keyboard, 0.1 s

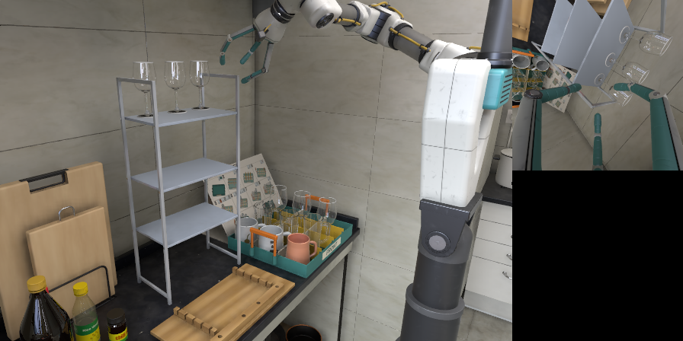R -54 50 1123, -55 65 52, -47 -76 45, 75, tips 0 -44 200, 38 22 200, -38 22 200. Base. Camera 746, 0 31 95, 100 -1 0

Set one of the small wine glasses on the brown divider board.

> a20 f3 q2
